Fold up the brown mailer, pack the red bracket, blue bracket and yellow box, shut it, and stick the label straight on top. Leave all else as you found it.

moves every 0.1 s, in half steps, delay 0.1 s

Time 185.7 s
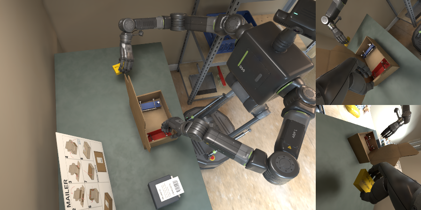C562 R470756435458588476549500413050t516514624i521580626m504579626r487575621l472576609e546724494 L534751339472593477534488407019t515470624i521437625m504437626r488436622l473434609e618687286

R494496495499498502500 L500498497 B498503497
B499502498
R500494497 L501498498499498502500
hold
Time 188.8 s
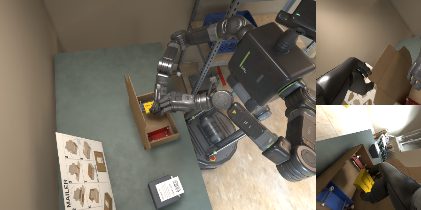C562 R515761376455588484533500406050t516514624i521580626m504579626r487575621l472576609e550741475 L520697345456590495589543482020t515471624i521436625m504436626r488436622l473433609e619669287

R503564482 L401500537519466511500e414518571
R504568495 L437498525513478509500e449510547
R503564500 Le477508521
R506564499
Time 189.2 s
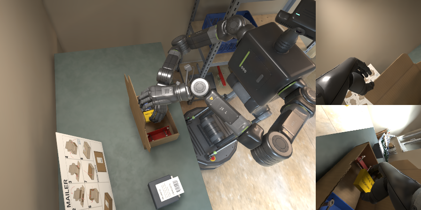C562 R515773371455588484533500406050t516514624i521580626m504579626r487574621l472576609e554746471 L501697352451587496587549506020t515471624i521436625m504436626r488436622l473433609e604672299

R504556498 L505496496
R503544500
R500526500
R500516500
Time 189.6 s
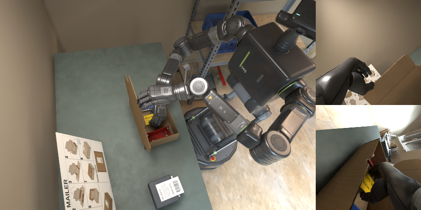C562 R515785371455588484534500406050t516514624i521580626m504579626r487574621l472576609e557749471 L501697351450587496586550507020t515471624i521436625m504436626r488436622l473433609e603673299

R502512501
R502508501t498512499i499498500r500499500
hold
hold
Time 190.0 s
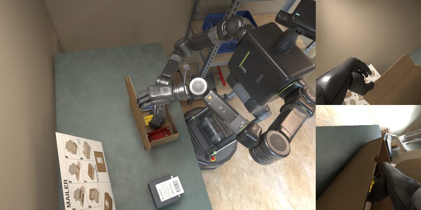C562 R515788371455588483534500406050t516514625i521580626m504579626r487574621l472576609e558750471 L501697351450587496586550507020t515471624i521436625m504436626r488436622l473433609e603673299

hold
hold
R503498500
hold
L503496502
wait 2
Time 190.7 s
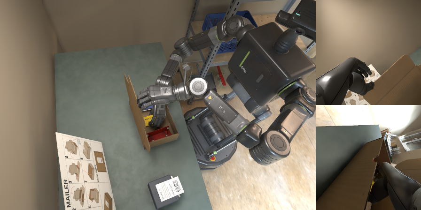C562 R515788371455588483534500406050t515514625i520580626m504579626r487574621l472576609e558750471 L501697351450587496586550507020t515471624i521436625m504436626r488436622l473433609e603673299

hold
Rt499509499i500499500m501493498
R502496501t500503500m500498500
Rt500499500i500501500m500501500r500501500l500501500
R500494500t500499500i500502500m500501500r500502500l500502500
R501492498t500498500i500502500m500502500r500503500l500503500
R501486498t500498500i500503500m500502500r500503500l500503500
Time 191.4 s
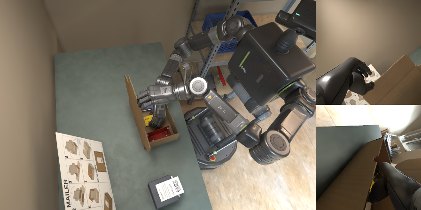C562 R515788371455588484534500406054t516512625i520581626m504580626r487575621l472577609e558750471 L501697352450587496586550507020t515471624i521436625m504436626r488436622l473433609e603673299

R503460500t500495500i500505500m500505500r500507500l500505500
R502430501t500496500i501503500r500509500l501506500
R500408503t500498500
R501406506
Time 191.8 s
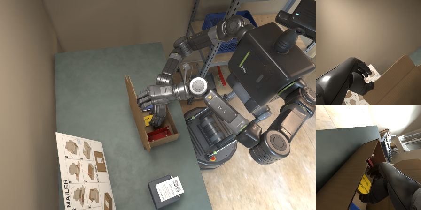C562 R515783371454587483534500406061t516509625i520585626m504584626r487581622l472582609e556748472 L501697352450587496586550507020t515471624i521436625m504436626r488436622l473433609e603673299

R500408507l500502500
R497414510
R500440507l500502500
hold
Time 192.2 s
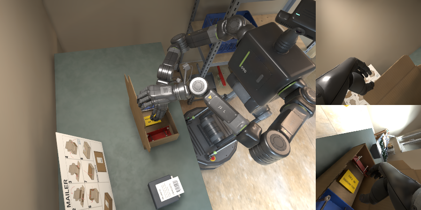C562 R515764373454587483534500406063t515508625i521585626m504586626r487586621l473587609e551742472 L501697352450587496586550507020t515471624i521436625m504436626r488436622l473433609e603673299

hold
hold
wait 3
R500500500
hold
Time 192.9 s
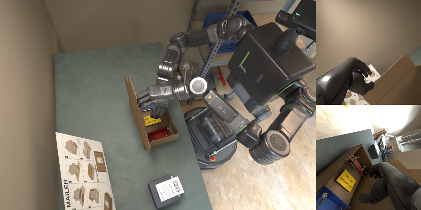C562 R515761373455588484534500406063t515508625i521585626m504586626r487586621l473588609e550741472 L501697352450587496586550507020t515471624i521436625m504436626r488436622l473433609e603673299

hold
hold
R487488538494506498500t500496500i500504500m500504500r500504500l500504499 L470500520
R472478576485510497500t500491500i500510500m500509500r500510500l500508497e523494574 L436502533
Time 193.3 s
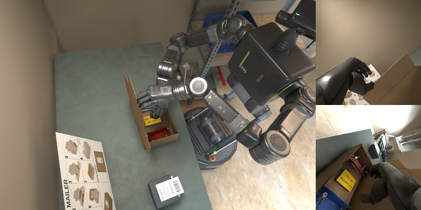C562 R514761373455588483534500406063t515508625i521586626m504586626r487586621l473588609e550741472 L501697352450587496586550507020t515471624i521436625m504436626r488436622l473433609e603673299

R459472606479514495500t500487500i500513500m500513500r500511500l500511496 L406508523
R458472608478514493500m500509499r500509500 L402510495e457512558
R459470604480514493500 L434506482
R461470600480514493500
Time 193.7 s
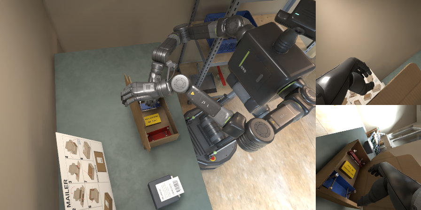C562 R506756392456587476525486404090t515494625i521599626m504599625r487599622l473599605e555739488 L483699354451587496587549507020t515471624i521436625m504436626r488436622l473433609e594674310

R464470600480514493500
R463472602479514495500 L506496495
R462472603480514493500
R460472602480514493500
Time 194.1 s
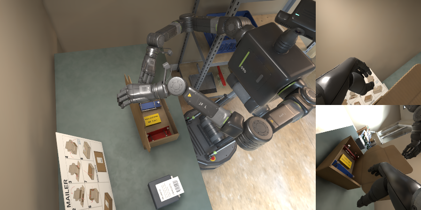C562 R500751409458585469516473405090t515494625i521599626m504599625r487599622l473600605e562733504 L482699353450587496586550507020t515471624i521436625m504436626r488436622l473433609e593675312

R460472602480514493500
R461474600480514493500
R461472600482514494500
R461472600482514494500
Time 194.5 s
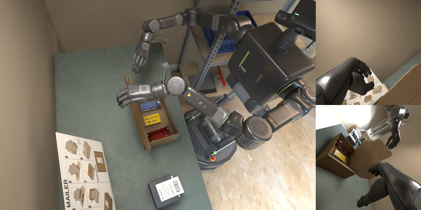C562 R490746431459582460504458409090t515494625i521599626m504599625r487599622l473600605e569729513 L482699353450587496586550507020t515471624i521436625m504436626r488436622l473433609e593675312

R462472599479516495500
R461472598476516492500
R460470582474518491500
R458470561473520490500
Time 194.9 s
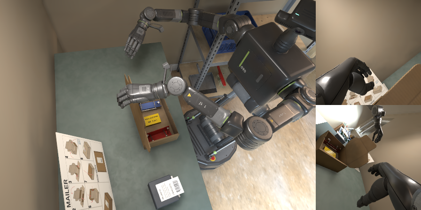C562 R482740450458577452493445417090t515494625i521599626m504599625r487599622l473600605e573730514 L482699353450587496586550507020t515471624i521436625m504436626r488436622l473433609e593675312

R466476512471522489500
R475484467470522490500
R485490422473520493500
R492494400476518492500e497530470
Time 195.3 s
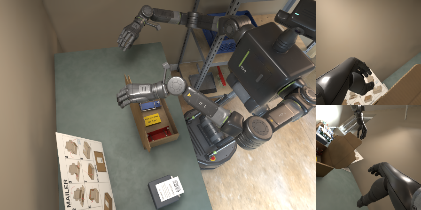C562 R475736451456570444478431431090t515494625i521599626m504599625r487599622l473600605e572734511 L482699353450587496586550507020t515471624i521436625m504436626r488436622l473433609e593675312

R499496390478514493500e494526471
R500498388479514495500
R497500389479514495500
R489500393481514496500
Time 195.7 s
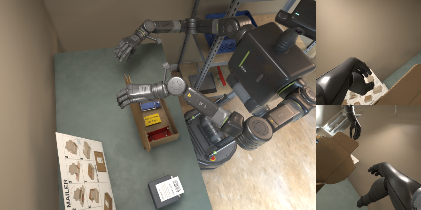C562 R474736430454564439468423444090t515494625i521599626m504599625r487599622l473600605e571740505 L482699353450587496586550507020t515471624i521436625m504436626r488436622l473433609e593675312

R467508404485510497500
R446514421
R455510452
R481504481
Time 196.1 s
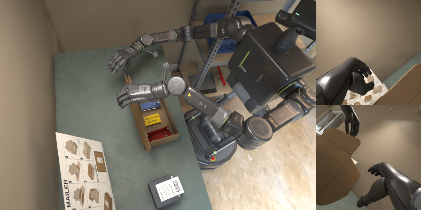C562 R466738412452560436463420453090t515494625i521599626m504599625r487599622l473600605e564744494 L482699353450587496586550507020t515471624i521436625m504436626r488436622l473433609e593675312

R500498500
hold
hold
hold
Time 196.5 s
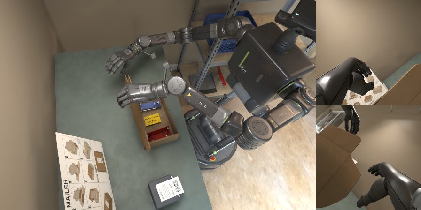C562 R465738411451560436463420453090t515494625i521599626m504599625r487599622l473600605e562744491 L482699353450587496586550507020t515471624i521436625m504436626r488436622l473433609e593675312

hold
L501500496
hold
hold
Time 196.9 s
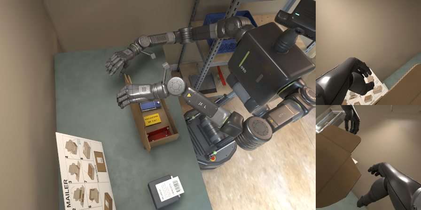C562 R465739411451560436463420453090t515494625i521599626m504599625r487599622l473600605e562744491 L482699353450587496586550507020t515471624i521436625m504436626r488436622l473433609e593675312

hold
L504510498
L506524499
L506536499
L507532500
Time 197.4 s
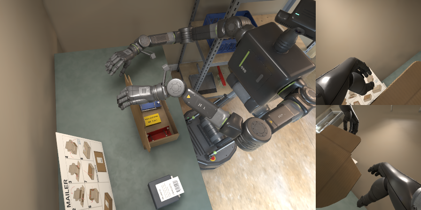C562 R465738411451560436463420453090t515494625i521599626m504599625r487599622l473600605e562744491 L482701353450587496586550507020t515471624i521436625m504436626r488436622l473433609e593676311

L522520507500500503500
L542506514500500507500
L555498516498500509500
L558498515498500509500e521500471
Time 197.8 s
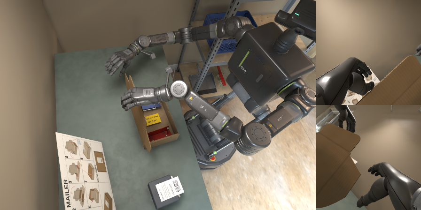C562 R465739411451560436463420453090t515494625i521599626m504599625r487599622l473600605e562744491 L486706355448585496585552507020t515471624i521436625m504436626r488436622l473433609e594680308

L554498515499500512500
L551500515500500517500
L542500511498500526500
L534500508498500533500
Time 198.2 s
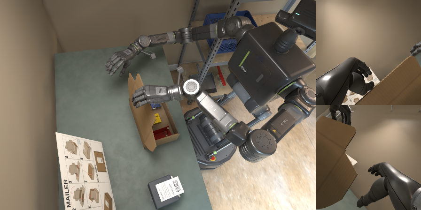C562 R465738411451560436463420453090t515494625i521599626m504599625r487599622l473600605e562744490 L496706358440580495580560506020t515470624i521436625m504436626r488436622l473433609e598681303

L530500507497500538500t500501501
L528504506498500540500
L528510506498500540500e512564491
L528520506498500540500e512566494
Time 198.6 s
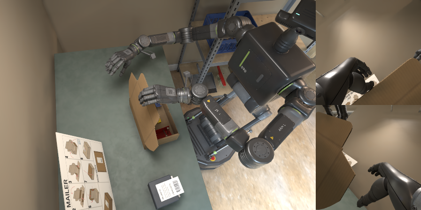C562 R465738411451560436463420453090t515494625i521599626m504599625r487599622l473600605e562744490 L501705359422562494562578505018t515469624i521436625m504436626r488436622l473433609e601691299

L528534506497500538500t501504501e511570498
L525550506497500535500e510574503
L522556504497500528500t500505501
L516570502497500520500t500507500
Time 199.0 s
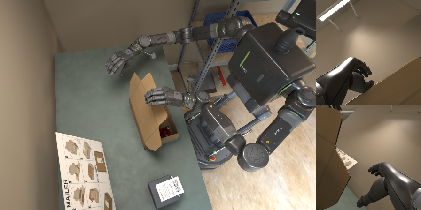C562 R466738411451560436463420453090t515494625i521599626m504599625r487599622l473600605e562745490 L507708361409541493541591504016t515466625i521436625m504436626r488436622l473433609e603703298

L504574498498500513500t500508500
L500568497497500510500
L502560494499500512500t500504500e506540512
L504560491501500513500e506538512
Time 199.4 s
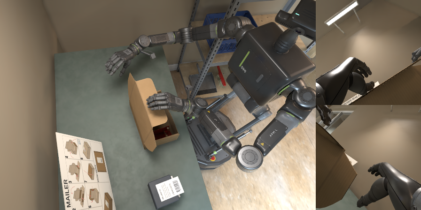C562 R465739411451560436463420453090t515494625i521599626m504599625r487599622l473600605e562745490 L508718361407535493535594503020t515471624i521436625m504436626r488436622l473433609e605713300

R504496498 L498558489499498514500e503538517
L491554488498498513500t498510502
R499498492 L493514492498498499500t497515503
R496500485 L501472496499500482500t496519504
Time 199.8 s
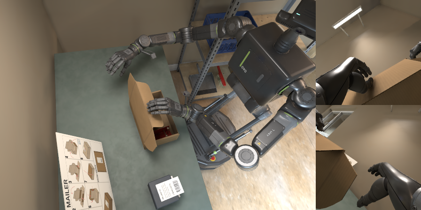C562 R465738411451560436463420453090t515494625i521599626m504599625r487599622l473600605e562745491 L508728360403525493525597503010t518460621i521436625m504436626r488436622l473433609e606720302

R495498479 L498436496500500470500t496519504e495440476
R498498479 L486430492501500468500t496515503e489428482
R499496482 L468438486502500477500e483436493
R499498482 L453458480499500487500t498505501e484456501
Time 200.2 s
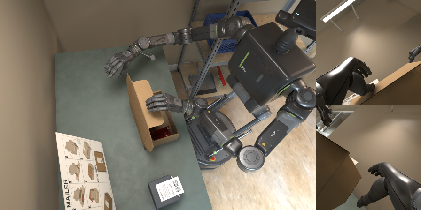C562 R464738408451560436463420453090t515494625i521599626m504599625r487599622l473600605e561744489 L507718360409542493542591503028t514479626i521436625m504436626r488436622l473433609e606712299

R497498480500500497500 L440480473500500497500t499500500e483480510
R497498480 L435492470499500504500t500497499e483494517
R499498482 L435498470500500507500t501492499e482504521
R500496483 L441498472498500509500t502492499e483506523
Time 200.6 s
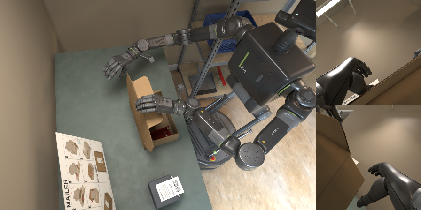C562 R463739404452561436462420453090t515494625i521599626m504599625r487599622l473600605e559744487 L494714355410544493544590503028t513479626i521436625m504436626r488436622l473433609e602706300

R501496488 L461514482t502493499
L486528492t501496499
L501540498
L503538500
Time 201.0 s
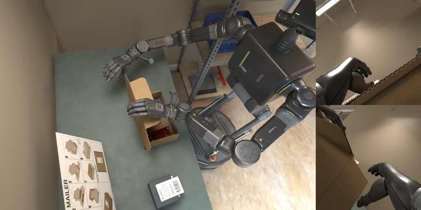C562 R463739403452560436462420453090t515494625i521599626m504599625r487599622l473600605e558744485 L487717352409541493541591503021t515471624i521436625m504436626r488436622l473433609e600708303

L503526500
hold
L501514498t500507501
Lt500509502
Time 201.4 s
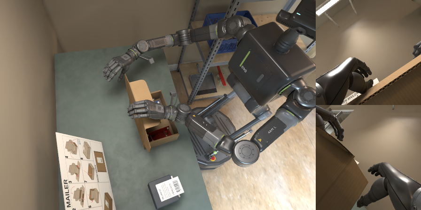C562 R463738403452560436462420453090t515494625i521599626m504599625r487599622l473600605e558744485 L488720352409541493541591503013t515464623i521436625m504436626r488436622l473433609e601711304

Lt501510502
Lt501512502
Lt501512502
R500498497 Lt501513502
Lt501514502
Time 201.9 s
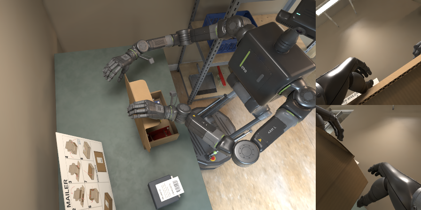C562 R463738403452560436462420453090t515494625i521599626m504599625r487599622l473600605e558744485 L488720352409541493541591503015t515465624i521436625m504436626r488436622l473433609e601711304

Lt501515502
Lt501515502
Lt501515501
Lt501515501
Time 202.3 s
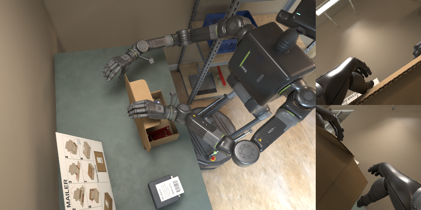C562 R463738403452560436462420453090t515494625i521599626m504599625r487599622l473600605e558744485 L488720352409541493541591503018t515468624i521436625m504436626r488436622l473433609e601711304

Lt501515501
R508498493 L501516498t501515501
R519498487500498503500e506500512 L501512498t501515501
R533498485500494500500 L500510497
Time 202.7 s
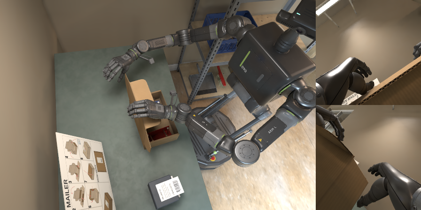C562 R464738402452560436462420453090t515494625i521599626m504599625r487599622l473600605e558744485 L488720352409542493541591503019t515470624i521436625m504436626r488436622l473433609e601711304

R543500492501492496500 L500510497500500503500
R547500497500490490500
R550500497500488483500
R546498492499484474500t502501499 Lt500510501
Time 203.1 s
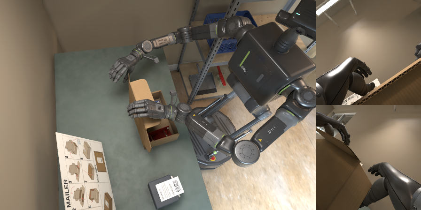C562 R472738401458562434462421451091t513494625i521599626m504599625r487599622l473600605e560743490 L488719352409542493541591503023t515474624i521436625m504436626r488436622l473433609e601710304

R541490488498482472500 Lt500509501
R533482485500482470500 Lt500508501
R529478484500480470500t503499500 Lt500507501
R523482482499480467500 Lt500506501
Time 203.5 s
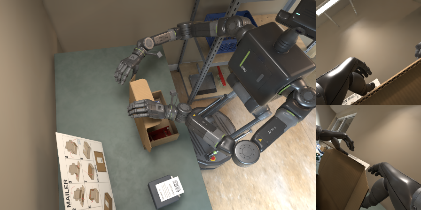C562 R480737399478568430455429446089t513495624i521599626m504599625r487599622l473600605e559739494 L488719352409542493541591503024t515474625i521436625m504436626r488436622l473433609e601710304

R518490479499480467500
R516496472499482467500t505500501 Lt500506500
R514500468498482469500 Lt499505500
R512502464496482472500t506502501
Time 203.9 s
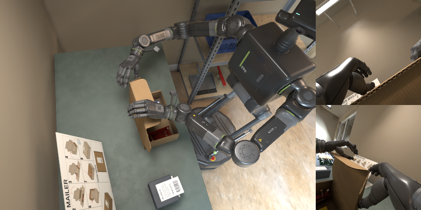C562 R484736396499569428449438440091t512493624i521599626m504599625r487599622l473600605e554735491 L488719352409542493541591503023t515473625i521436625m504436626r488436622l473433609e601710304

R511502458491482476500t506503501 Lt499506500
R508500452487482481500t506503501
R507500450485484484500t506504501 Lt500506501
R502498467486492492500
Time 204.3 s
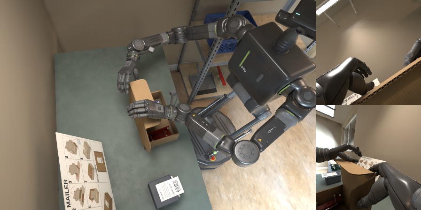C562 R487736387522563426447443437093t515492624i521599626m504599625r487599622l473600605e550736482 L488719352409542493541591503021t515471624i521436625m504436626r488436622l473433609e601711304

R494496508496504505500t505505501 Lt500506501
R488494546505514516500t504505501e516494546
R487492565509518522500t502505501e521488563 Lt499506500
R490494555506514519500t499504501e519492549
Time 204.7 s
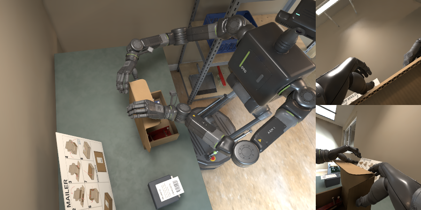C562 R485736390517563424448440439090t519494624i521599626m504599625r487599622l473600605e550737481 L488720352409541493541591503020t515471625i521436625m504436626r488436622l473433609e601711304

R493496530503508512500
Rt498501500 L501510498
Rt498500500
Rt498499500
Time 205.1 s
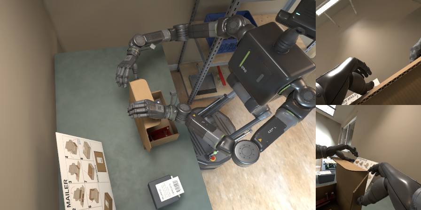C562 R484735395509565425449438440087t518497625i521599626m504599625r487599622l473600605e552736488 L488719352409541493541591503020t515470624i521436625m504436626r488436622l473433609e601711304

Rt498499500 Lt499507501
Rt498498500
L502508497t500509501i500498500m500498500r499498500l500498500
R498492506499506504500t499499499 L504488488t500515500i500493500m500493500r499492500l500493500e503488492
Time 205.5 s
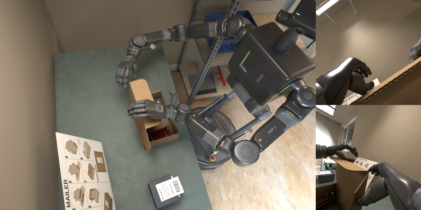C562 R484735395509565425449438440089t515495625i521599626m504599625r487599622l473600605e552736487 L488719352409541493541591503020t515471624i521436625m504436626r488436622l473433609e601711304

R491482516498510513500t500499499 L507460473t500523499i500488500m500488500r500491500l500488500e508470479
R487472521497514518500 L518446456499502502500t499528498i500484500m500487500r500486500l500485500e524464461
R490466517495514521500 L529448444500504500500i500483500m500485500r500482500l500483499e537466450
R493456512492512521500 L539470437501506496500t500510500i500483500m500483500r500482500l500484497e546474447
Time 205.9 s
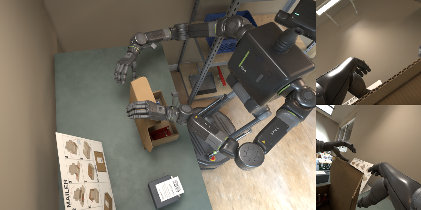C562 R481732398499564423451433445090t515494624i521599626m504599625r487599622l473600605e554737490 L489713347409542494542591503060t515496623i521420626m504422626r487422622l473418609e602706300

R494448508489508522500 L541488434499508494500t500507501i500484500m500481500r500484499l500486496e555480446
R494440501487504521500 L542500432500510493500t500504501r500488499e561486448
R492438497487504521500 L541502431500510493500t500503501i500495500e563488452
R495434494487502521500 L541502431500508493500e562490456
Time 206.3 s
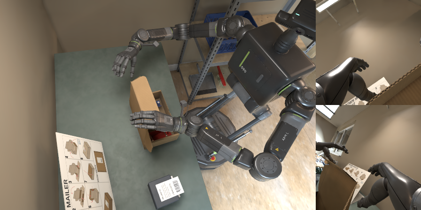C562 R479722399486557419458423452090t515494624i521599626m504599625r487599622l473600605e555738490 L497711334411545499545589500089t515505624i521402626m504402626r487402621l472401605e613702290

R496434495486502519500 L541502431500508493500e561490461
R498436493486502519500 L541502434500508493500e564490463
R499438492485504521500 L540500432500510493500e566494467
R504450478486504519500 L538506434500510493500e562502473
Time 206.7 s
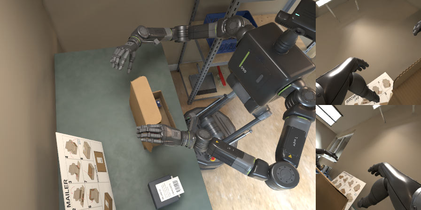C562 R477710398478547415468414460090t515494624i521599626m504599625r487599622l473600605e554739487 L505712321413550503550587498090t515506625i521401626m504401626r487400621l472401605e625700282

R508468462484504518500 L533514435500510493500e554512480
R515484446485502517500 L513530452500510493500e530528492
R518496439484502515500 L488546476499510494500e498548509
R521502434485502514500 L468560499499512494500e476564522
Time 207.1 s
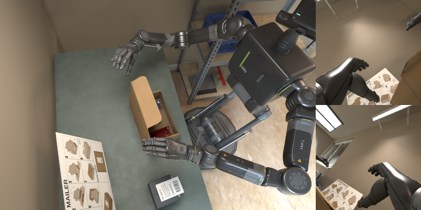C562 R478704390471536411478407470090t515494624i521599626m504599625r487599622l473600605e554743479 L509716310416554509554584494090t515506625i521401626m504401626r487400621l472401605e635702278

R520506433483504513500 L461560509499512494500
R522506437483504513500 L463556510499510494500
R523504438483504513500 L466554510501508496500
R522502439486502512500 L465554507501508496500
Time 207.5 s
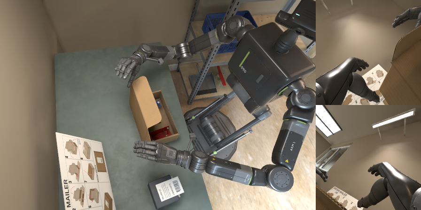C562 R482704377467523408486403481090t515494624i521599626m504599625r487599622l473600605e557751464 L502728312419557515556582490090t515506625i521401626m504401626r487400621l472401605e630716283

R521504438486502512500 L465560504499508494500
R514514451488502509500 L472546504500506497500
R509528474494502505500 L485516504
R505542494 L495496504
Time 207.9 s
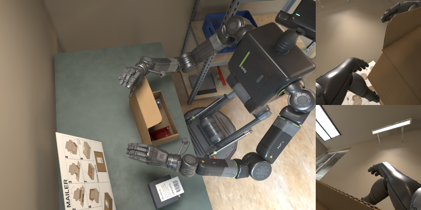C562 R485706367464513408492401490090t515494624i521599626m504599625r487599622l473600605e562756449 L495739313422560519558580487090t515506625i521401626m504401626r487400621l472401605e624736299

R504548501
R503538500
L500496500
L500496500
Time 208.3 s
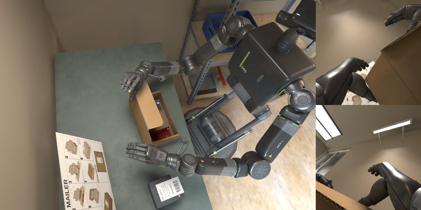C562 R485713367464513408493401489090t515494624i521599626m504599625r487599622l473600605e566758446 L495738313422559519558580487090t515506625i521401626m504401626r487400621l472401605e623737300

R498504499
hold
hold
hold
L499496502
